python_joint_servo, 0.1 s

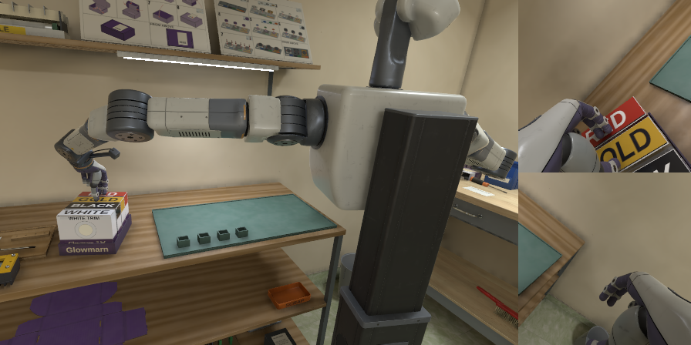R joints 38 65 -41 124 50 -66 36, 516 -260 226, 9 2 -100, 96 26 9, 55, tips 15 11 124, 23 82 125, 6 82 126, -10 40 66, -21 39 60. L joints 64 90 -94 54 145 -43 -63, 407 752 147, 1 0 -100, -100 2 -1, 35, tips 15 -22 124, 24 -72 125, 6 -72 125, -10 -40 66, -21 -39 60. Torso joints 789. Camera -603 414 564, 93 -19 -31, -18 -98 7
right.servo_j([0.666, 1.132, -0.711, 2.158, 0.867, -1.144, 0.632])
right.gripper.move(0.055)
right.move_thumb(0.015, 0.011, 0.124)
right.move_index(0.023, 0.082, 0.125)
right.move_middle(0.006, 0.082, 0.126)
right.move_ring(-0.010, 0.040, 0.066)
right.move_little(-0.021, 0.039, 0.060)
left.servo_j([1.123, 1.573, -1.634, 0.940, 2.527, -0.747, -1.098])
left.gripper.move(0.035)
left.move_thumb(0.015, -0.022, 0.124)
left.move_index(0.024, -0.072, 0.125)
left.move_middle(0.006, -0.072, 0.125)
left.move_ring(-0.010, -0.040, 0.066)
left.move_little(-0.021, -0.039, 0.060)
torso.move(0.789)

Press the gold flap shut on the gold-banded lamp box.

right.servo_j([0.668, 1.129, -0.712, 2.158, 0.866, -1.148, 0.632])
right.move_thumb(0.015, 0.012, 0.124)
right.move_ring(-0.010, 0.041, 0.066)
left.servo_j([1.136, 1.595, -1.616, 0.961, 2.493, -0.763, -1.076])
left.gripper.move(0.036)
left.move_thumb(0.015, -0.021, 0.125)
left.move_ring(-0.010, -0.040, 0.067)
